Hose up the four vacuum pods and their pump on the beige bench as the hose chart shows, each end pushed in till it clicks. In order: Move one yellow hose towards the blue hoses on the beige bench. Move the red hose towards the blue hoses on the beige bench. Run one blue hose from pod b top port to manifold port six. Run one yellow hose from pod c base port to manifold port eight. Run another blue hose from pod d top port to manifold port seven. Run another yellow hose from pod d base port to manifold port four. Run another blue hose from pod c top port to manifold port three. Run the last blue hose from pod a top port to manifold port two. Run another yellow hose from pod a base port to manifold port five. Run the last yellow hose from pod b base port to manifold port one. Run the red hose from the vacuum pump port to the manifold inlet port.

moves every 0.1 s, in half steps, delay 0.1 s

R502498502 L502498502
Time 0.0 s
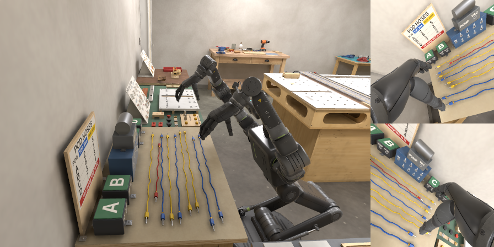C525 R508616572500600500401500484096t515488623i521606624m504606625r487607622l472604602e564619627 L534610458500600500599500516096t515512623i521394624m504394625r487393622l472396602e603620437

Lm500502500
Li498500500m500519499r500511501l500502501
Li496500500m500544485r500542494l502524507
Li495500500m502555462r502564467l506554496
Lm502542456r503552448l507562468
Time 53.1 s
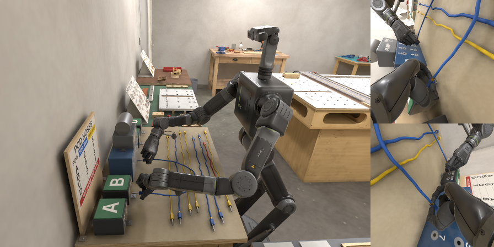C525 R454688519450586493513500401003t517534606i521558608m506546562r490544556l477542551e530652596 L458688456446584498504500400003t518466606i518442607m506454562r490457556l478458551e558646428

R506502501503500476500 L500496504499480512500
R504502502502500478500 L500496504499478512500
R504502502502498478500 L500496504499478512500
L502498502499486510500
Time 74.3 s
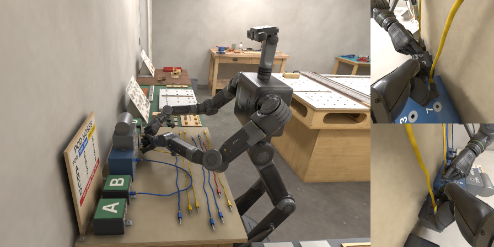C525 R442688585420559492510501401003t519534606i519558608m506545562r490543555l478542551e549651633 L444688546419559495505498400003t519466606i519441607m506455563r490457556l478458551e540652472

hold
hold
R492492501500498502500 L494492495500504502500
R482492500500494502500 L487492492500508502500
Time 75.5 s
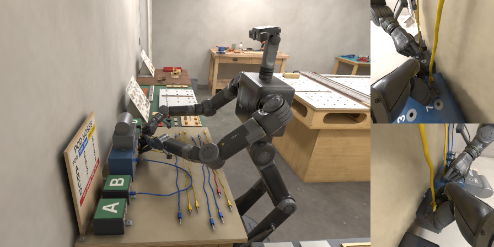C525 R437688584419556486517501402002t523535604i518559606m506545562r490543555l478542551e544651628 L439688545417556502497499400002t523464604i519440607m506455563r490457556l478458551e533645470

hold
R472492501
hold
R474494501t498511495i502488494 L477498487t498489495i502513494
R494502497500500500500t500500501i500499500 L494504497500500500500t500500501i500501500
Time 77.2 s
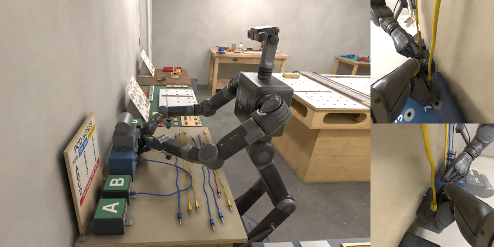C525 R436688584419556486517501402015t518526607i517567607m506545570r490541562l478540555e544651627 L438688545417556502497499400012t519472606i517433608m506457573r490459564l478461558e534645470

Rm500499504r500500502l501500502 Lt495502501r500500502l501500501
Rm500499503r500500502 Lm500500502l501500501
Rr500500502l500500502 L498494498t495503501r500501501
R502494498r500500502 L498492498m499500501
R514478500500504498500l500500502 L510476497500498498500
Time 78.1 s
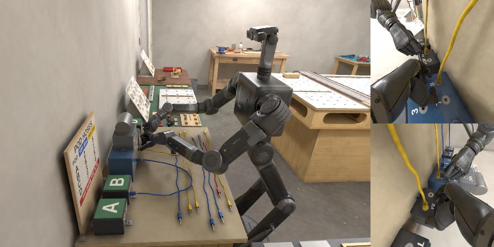C525 R443680585419558495506500400013t517527606i517567608m506543574r490540566l479540559e550651634 L445680543418558494507500400015t514475607i517433608m506456574r490460566l479461559e539650468

R564452507494560495500e571550478 L568454419507438495500t503498500
R559462511494562495500e566558453 L567464403505436494500e558538488
R555472516495562493500e558560430 L566474395505438493500e535516460
R552480518495558493500e551556419 L565480391505442494500e524504444
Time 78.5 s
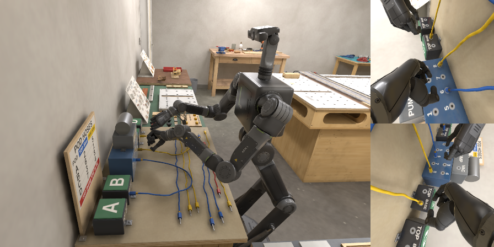C525 R455672588425561524467497406013t517527606i517567608m506543574r490540566l479539559e564659631 L459671526429561465546503411013t517473607i517433608m506456574r490460566l479461559e554663469

R551486516497554494500 L563490390505446494500e535510458
R551492516497552494500 L561494388505450494500e545518473
R548496518497550494500 L559498388503452494500e558524486
R547502515496546496500 L557502386503454494500e558522484
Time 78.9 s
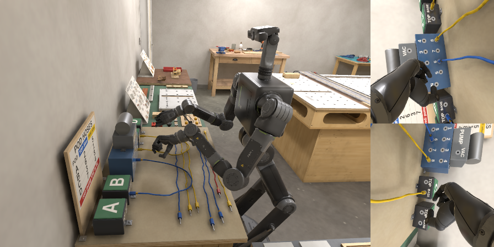C525 R466669593440565547435496424013t517527606i517567608m506543574r490540566l479539559e573669615 L471669503447565446574505433013t517473607i517433608m506456574r490460566l479461559e561665459

R545506515499544494500e524516444 L556506384503456494500
R543510513499542494500e515508472 L554510383503458494500
R539512512499542494500e509504489 L552512383503458494500
R539516514496540496500e509502493 L550516383503460494500
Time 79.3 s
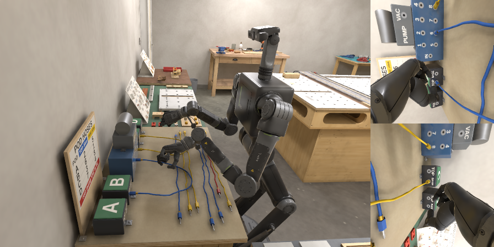C525 R476671597459568561415497447013t517527606i517567608m506543574r490540566l479539559e579673605 L483671479467568435591504458013t517473607i517433608m506456574r490460566l479461559e572668454

R536518516496538496500e509502495 L550520381502462496500
R536522516498538496500e506500497 L548524381502462496500
R537528514499538494500e504500500 L548528381502462496500
R534534516498536496500e504500504 L543534386503464494500
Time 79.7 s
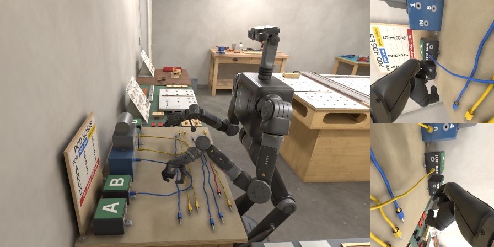C525 R484675600478570568404498471013t517527606i517567608m506543574r490540566l479539559e581673604 L493675455487571430599502483013t517473607i517433608m506456574r490460566l479461559e583667446

R530540516496534496500e503500508 L540542394503466494500
R525546513496528496500e505498509 L534546411502472496500
R517546510498518498500e511498505 L523546438500482498500
R509542507 L514540463
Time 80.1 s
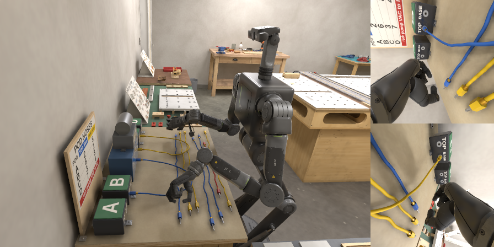C525 R490683603495572569400500492013t517527606i517567608m506543574r490540566l479539559e582673605 L501683435503572431600499504013t517473607i517433608m506456574r490460566l479461559e592666440

R504524504 L506522485
R500508502 L500506496500500500500
hold
hold
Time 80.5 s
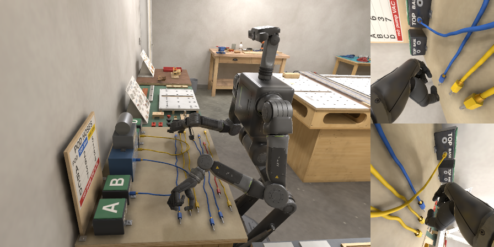C525 R491687604496572569400500494013t517527606i517567608m506543574r490540566l479539559e584673606 L502687432505572431600499506013t517473607i517433608m506456574r490460566l479461559e596665439

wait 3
R498500502 L498500504
hold
L498500504
hold
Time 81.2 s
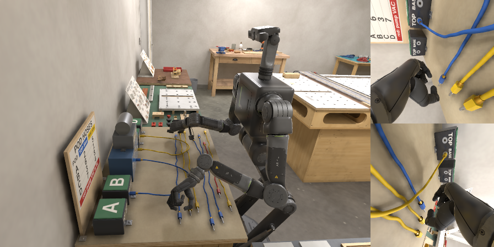C525 R491687604496572569400500494013t517527606i517567608m506543574r490540566l479539559e584673606 L502688432505572431600499506013t517473607i517433608m506456574r490460566l479461559e595666439

hold
R501514506500502500500 L498514500
R503530510 L496528500500502500500
R501538508 L494534501
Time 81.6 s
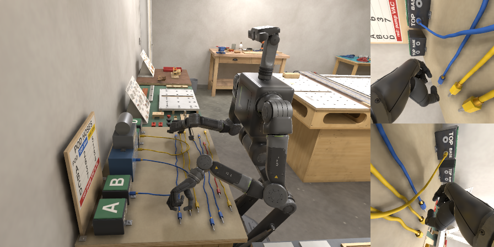C525 R491689604496572569400500494013t517527606i517567608m506543574r490540566l479539559e584673606 L502690433505572431600499506013t517473607i517433608m506456574r490460566l479461559e595666440

R494530503500498500500 L492528501500502500500
R484520498500496500500 L490520501500502500500
R474510499500494500500 L488512499500502500500
R470506499500492500500 L484504500500504500500
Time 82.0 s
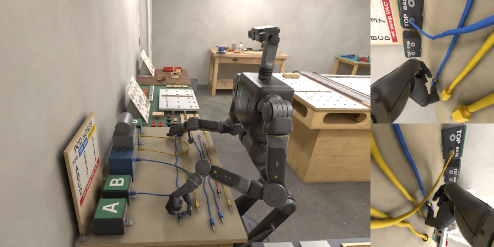C525 R490695605495572570400500493013t517527606i517567608m506543574r490540566l479539559e586673606 L500695432504572431600499505013t517473607i517433608m506456574r490460566l479461559e596666441

R472504499500492500500 L486504500
R488502501 L496502502
R506502501498500500500 L508502501500498500500
R512504501 L512502501500500502500
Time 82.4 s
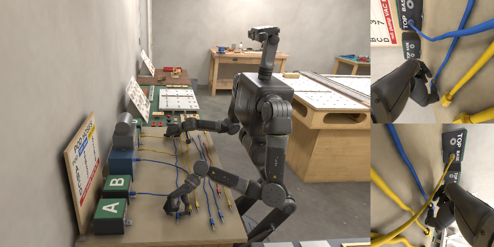C525 R486696605493572569401500489013t517527606i517567608m506543574r490540566l479539559e583673607 L499696432503572431600499504013t517473607i517433608m506456574r490460566l479461559e595666441

R508506501500498500500 L508504501
R502504500 L502504500500502500500
L500502500
Ri500499500
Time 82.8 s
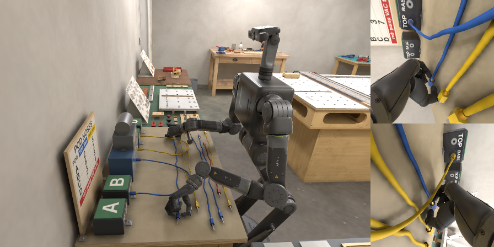C525 R487696605492572569401500488013t517527606i517567608m506543574r490540566l479539559e584672608 L500696432502572431600499503013t517473607i517433608m506456574r490460566l479461559e596666440

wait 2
Rt501505500i501495500 Lt501496500i501505500
hold
Ri501495500 Li501505500
Rt500502500i500495500 Lt500498500i500505500
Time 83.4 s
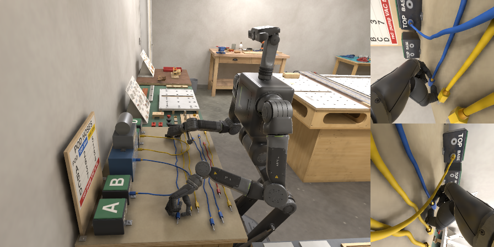C525 R487696605492572569401500488009t517530606i518564608m506543574r490540566l479539559e584672608 L500696432502572431600499503009t517470607i518436608m506456574r490460566l479461559e596666440

Ri500495500 Lt500498500i500505500
Ri500499500 Lt500498500i500505500
Rt501506496i502492495m500500498r500500499l500500499 Lt501498498i501504498
Rt502516491i504484490m500500497r500500497l500500498 Lt502488493i503513492m500500497r500499498l500500498
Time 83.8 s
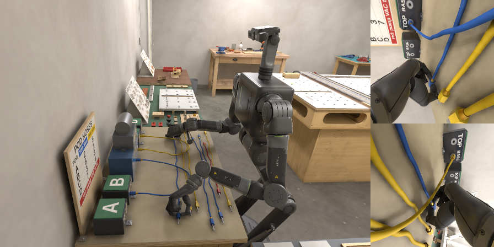C525 R487696605492572569401500488006t517532607i518561608m506543574r490540566l479539559e584673608 L500696433502572431600499503005t517468607i518439608m506457574r490460566l479461559e596666440

Rt503522486i505478484m500500497l501500497 Lt503479487i505520486r500500497
Rt503521488i505479486m500500497r500500497 Lt503477486i505521485m500500497l501500497
R500498500t502520489i504480488m500500497r500500497l501501498 L500498502t503476486i504522485m500500497r500500497
R500492500t502522487i505478486m500500497l500500498 L498492500t502481490i504519489m500500497r500500497l501499498
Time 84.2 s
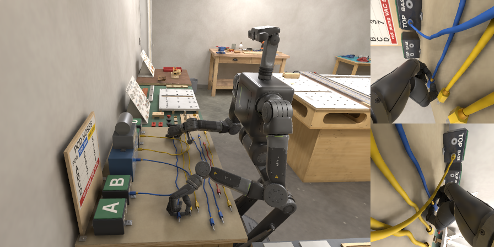C525 R487696605492572569401500488002t518534604i518559606m506543571r491540563l479540556e584673608 L500696432503572431600499503002t518466605i518442607m506456571r490460563l479461557e596666440

R498482500t502520489i505479487m500500497r500500497l500500498 L498482500t501485492i503516491m500500497l500500498
R498472500t501516491i503483489m500500497r500500497l500500498 L498470500t500489494i502512493m500500497r500500497l500500498
R498462500t501512494i503487492m500500497l500501498 L498462502t500490495i502511494m500500497l500500498
R498456498t500509495i502490494m500500497r500501497l500501498 L498454504m500500497r500499497l500499498
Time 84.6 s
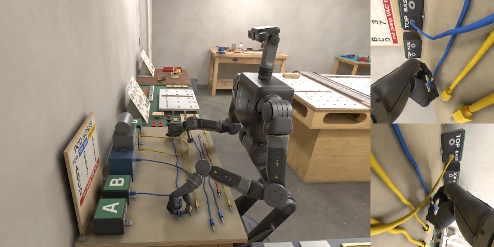C525 R487694605492572569401500488001t519535606i518559608m507543567r491540560l479540554e584673608 L500694433503572431600499503002t519466606i518442608m506456568r490460560l479461555e596666440

R498460498m500500497l500501498 L498460502m500500497l500499498
R500478500m500501498l500501498 L500476502
Rr499501499 Lm500499498r500499498l500499499
hold
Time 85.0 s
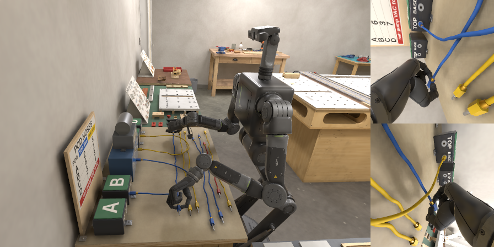C525 R487687604492572569401500488002t519534606i518558608m507544564r491541557l478541551e582672607 L500687433502572431600499503002t518466606i519442608m506456564r490459558l479459552e594665439

hold
R524474503504500500500m500501499r500502499 L524474503494500499500r499498499l500499499
R554452504510500501500 L554454504490500499500
R592454506514500502500e564494525 L594456509486500500500
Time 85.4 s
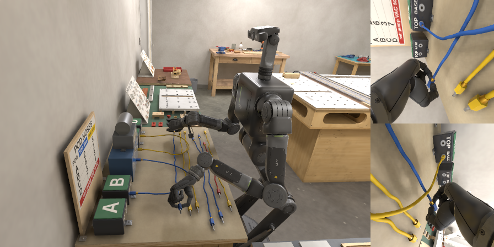C525 R492682605492570571401500488003t519534606i518558608m507545562r490543556l478542551e585672608 L504682433503570428600499503003t518466606i519442608m506455563r490457556l478458551e597665438

R616476509516500502500t500512494i503487492e593486535 L619476512486500500500t501487493i502513492
R630496511514500502500t500515492i503485490e617476537 L631494513486500498500t501485492i503515490e615468479
R626506510512500501500t501517491i504483489e621466536 L625504512486500498500t501482490i503517488e613458481
R600508509508500499500t501519489i504481487 L599508511490502499500t502480488i505519486
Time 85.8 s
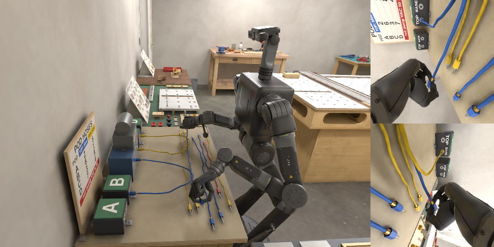C525 R513679606490564577401500488003t518534606i519558608m507545562r490543556l478542551e599670613 L526679435502564423600500502002t518466606i518442608m506455563r490457556l478458551e612661435

R566504506506496499500t502521487i505479485 L567504510494502497500t502478486i505521484
R516490502502492498500t502522486i505478484 L517488512498508498500t502477485i505522483
R470472499500486498500t501519489i504481487 L470470517500514498500t501481489i504519487m500499499
R428454498496478496500t500515492i503485490m500500499r499501499l500501499 L427454522502522496500t500485492i503516490m500499498r500499499l500500499
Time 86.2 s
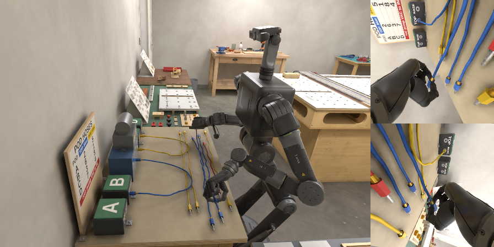C525 R523678607487561578401500484002t519534605i518558608m507545562r490543556l478542551e614664619 L536678437499561421600499498002t519466606i518442608m506455563r490457556l478458551e626655432

R403446499497472494500t499510495i502489493 L404444529504528496500t499490495i502512493
R395438502495466493500e391502540 L395436540506534497500t500490495
R401436505493460493500t500513493i502486491e397486555 L399434555507540495500t501487493i503515491m500500501
R419446507493452493500t501515491i504484489m500500501r500500501l500499501e427466572 L411446576507548495500t501484491i504517489r500501501l501500501
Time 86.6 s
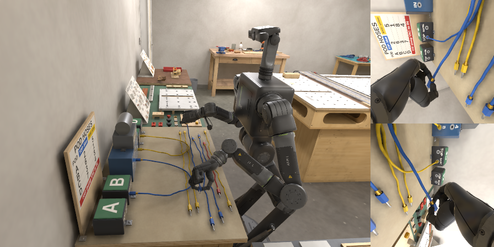C525 R505668606475564573407504464003t518534606i518559608m507545561r489544555l478543550e597666623 L518668444485564424598497478003t518466606i518442608m506454561r490456555l478458550e609659431

R437464509493448493500t502518490i504482487e458452582 L425468596507552495500t501482489i504519487
R443486510493452495500t502520488i502480485e475446580 L431488607506548497500t502480487i505520485
R441500509494456495500t503522487i505478484e478448568 L431502611506544497500t502477486i505522483
R437510509494458495500l501500500 L429510613506542497500
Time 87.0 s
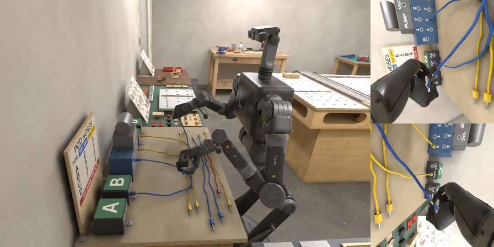C525 R491662608456568559423505436002t518535605i519558607m507545562r490543556l477542551e585658638 L502662463464567435585495448003t518466606i518442608m506454562r490457556l478458551e590661432

R435514509494460495500 L429516615507540495500t502478486
R439516507494462495500 L431518613507538495500
R441518507494462495500 L431518613506538497500
R443520508494462495500 L433518613506540497500
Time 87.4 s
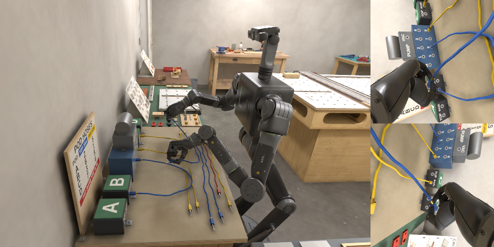C525 R478665609444571543444506418002t519535605i518558608m507545562r490544556l478542551e579648648 L487665486451570448568494427002t519465606i519442608m506454562r490457556l478458551e575663442

R443520508495462493500e458454529 L435520611506540497500
R443522508495460493500e454462519 L433524609508540497500
R439526507495458493500e447472506 L431530607509542495500
R437536509493454493500e437488489 L430538603509546495500
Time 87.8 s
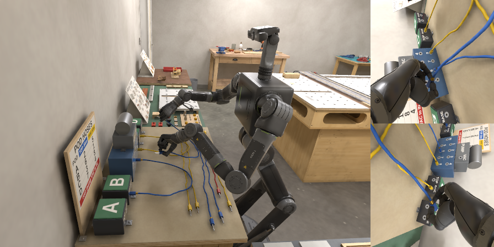C525 R466669610438575525468505405002t519535605i518558608m507545562r490544556l478542551e571640654 L473669509441573466546496411002t519465605i519442608m506454562r490457556l478458551e561662451

R435546507493452489500 L429546595509550491500
R439560503492450483500 L434562581510552485500
R446566498494454479500 L440568564510546479500
R452560495496466479500 L449566540510534479500
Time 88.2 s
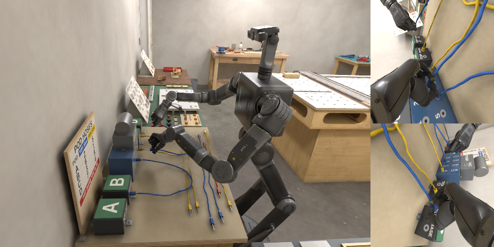C525 R453680611441581501500501400002t519535605i518558608m507545562r490544556l478542551e556639649 L460679529439579489514497401002t519465605i519442608m506454562r490457556l478458551e547655458

R460546495500480482500 L457550521508520483500t501479488i505523482
R478526498 L477530505
R494508499500498496500 L494512501502502496500
Rt501520488i505479484 Lt501480489i505522483
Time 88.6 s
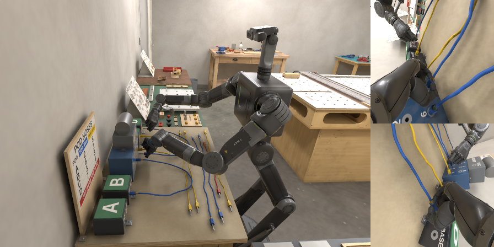C525 R446689610450587493513499401002t519535605i518558608m507545562r490544556l478542551e540639637 L452688533447585499501500400002t518465605i519442608m506454562r490457556l478458551e538649464

Rt500516491i504482487m500500499r500500499 L504498498t501485492i504519486r500499499l500500499
Rt499512494i503486491m500501498r500501498l500501499 Lt500489495i503515490m500500499r500499498
Rt499508496i502489493m500500499 Lt500493497i503512492
Rr500500499 Lr499500500
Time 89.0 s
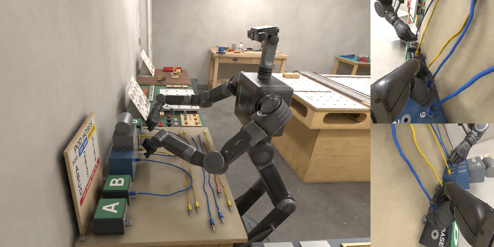C525 R446688610450587493513499401003t518534606i518558608m507546561r490544555l478543550e540639637 L452688533447585500501501400002t518466605i521442608m506454561r490456554l478458550e538649464

R504498496m500499501r500499501l501499501 L504498496m500500501r500500501l500500501
L505498494t501491496i494509494
R504496496
Lt504491496
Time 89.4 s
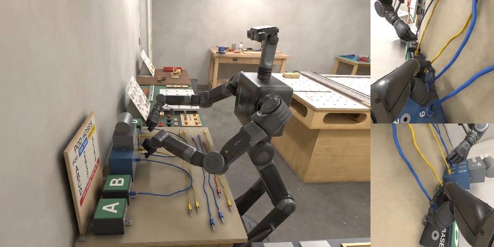C525 R446689610450587493513499401003t518534606i518558608m507545562r490543556l478542551e540640637 L452689533447585500502501400002t516466606i522443607m506454562r490456555l478458551e538649464

hold
hold
hold
hold
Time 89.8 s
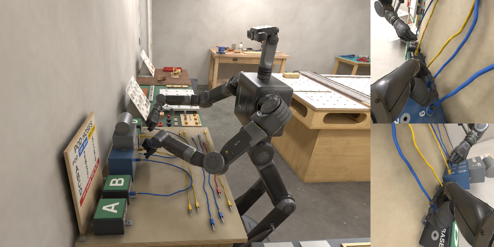C525 R446688610450587493513499401003t518534606i518558607m507545562r490543556l478542551e540640637 L452689533447585500502501400003t518466606i518442607m506454562r490456556l478458551e538649464

L502496500501500494500
L502496500500498486500
R500498498 L500494500500496482500
R496498500500500502500 L500494498500496484500
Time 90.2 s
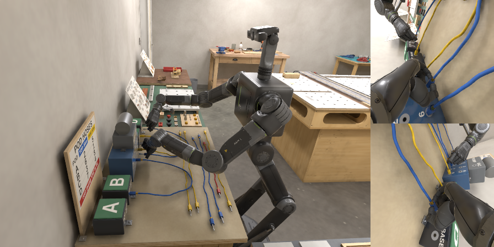C525 R446688610450587493513499401003t518534606i518558607m507545562r490543556l478542551e540640637 L453688533453589499503500400003t518466606i518442607m506454562r490456556l478458551e536647466

R492496497 L496496498501498490500
R490496497 L492496497
R486496496 L486498496
R484496496 L486498498
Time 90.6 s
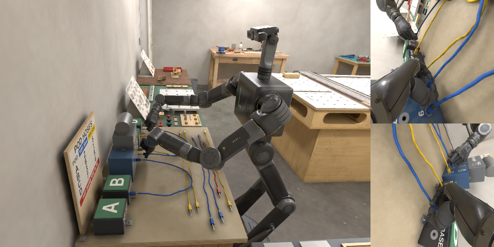C525 R444689609450586493513499401003t518534606i518558607m507545562r490543556l478542551e539639636 L451688533458591499504501400003t518466606i518442607m506454562r490456556l478458551e535646467

R490496497 L490498499
hold
hold
hold
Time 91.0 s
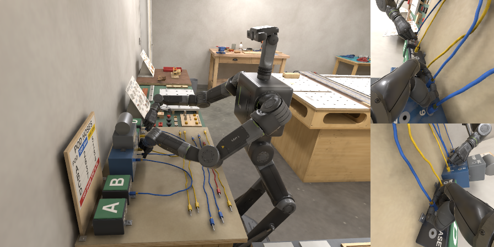C525 R442688609450586493513499401003t518534606i518558607m507545562r490543556l478542551e536639634 L449688533458591499504501400003t518466606i519442607m506454562r490456556l478458551e533645468

hold
hold
R502496500 L502496498
hold
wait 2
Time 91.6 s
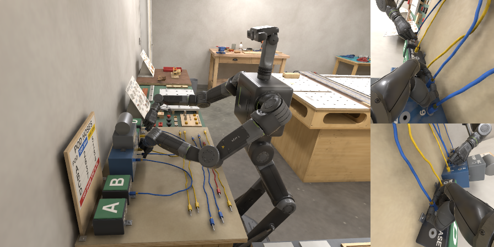C525 R442688609450586493513499401003t518534606i518558607m507545562r490543556l478542551e536639634 L449688533458591499504500400003t518466606i519442607m506454562r490456556l478458551e533645468

R494496497 L494498495
R486496496502500502500 L487498494500500502500
R483498494501502508500 L483496494499500512500
R484496496498502516500 L487496494498500522500
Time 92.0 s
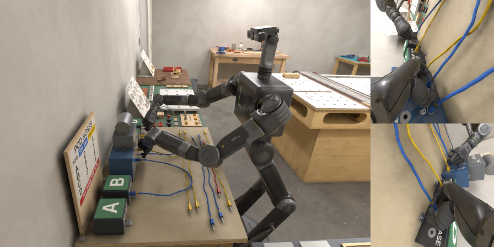C525 R441688609449586493513500401003t518534606i518558607m507545562r490543556l478542551e535638633 L448688533457590499504500400003t518466606i518442607m506454562r490456556l478458551e533644469

R490494499497502526500t500512494i503487492m500500501 L491496495498498532500t500489494i502511494
R498494500497502530500t500514493i503485490 L494494495498498536500t500486493i503514492
R502494500498502534500t501517491i504483488 L498492496497498540500t500484491i503516490
R502492500498502538500t501519489i504481486 L500490496497498544500t501482490i504518488
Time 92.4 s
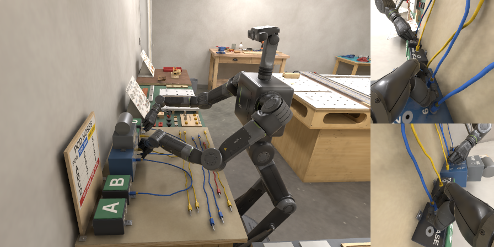C525 R439688609438578492512500401003t518534606i518559607m507545562r490543556l478542551e539642634 L447688533442581497504500400003t519466605i518442607m506454562r490456556l478458551e537648466

R502490498497500540500t501521487i504479484 L500488498497498546500t501480489i504520486
R502490498498500536500t501522486i505478483 L498486498497500544500t501478487i504522484
R502490500497502524500 L498486498499500530500t502478487
L498486498500500516500
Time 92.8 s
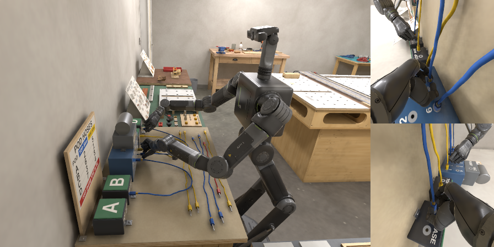C525 R439688609421560492512502401003t520534606i519559607m507545563r490543556l478542551e548648635 L446688533422562495505498400001t519465605i519442607m506454562r490456556l478458551e545655463

R500488500 Lt502481490
hold
hold
R492490501500496502500 L490482497502502502500
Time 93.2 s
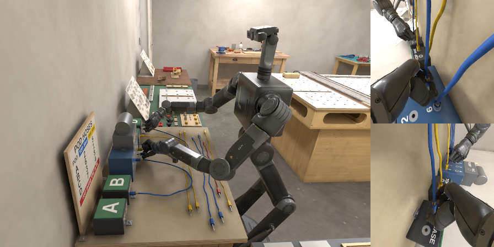C525 R439687609418557492511501401003t520534606i518559607m507545563r490543556l478542551e550649635 L446688532418557495505498400000t518463604i519444607m506454562r490456556l478458551e546656463

R484490500500494502500 L480484496502506502500
R476490499500492502500 L473484493502508502500
R472492499500494502500 L467484490502506504500t503481489i504520485
R466492498500496502500t500522485i505478485 L459484489502504504500
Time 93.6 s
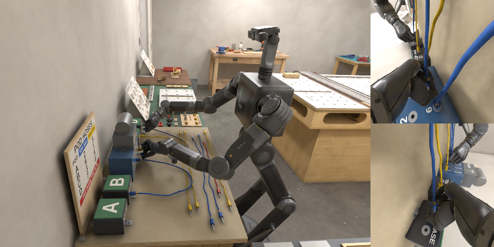C525 R438687609419557488516501401002t522534606i519559607m507545563r490543556l478542551e546648633 L446688532419558498501498400000t518462603i519444607m506454562r490456556l478458551e544654462

R460492497 L453484489
R458494497 L449482486
R458494497 L447482486t500485493i504519486m500501502
R468494498
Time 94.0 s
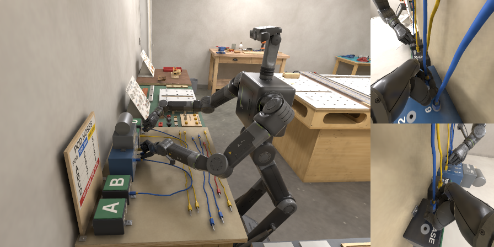C525 R435687609418556486518501402001t525536604i518559607m507545563r490543556l478542551e541647630 L444689532418558500498497400000t522459600i520445606m506454561r490456556l478458551e541651461

Rt496520488 Lt497487491i503516489
Lt497483488i504520487
R480492498 Lt498482487i505520486
Li505521486l501500500
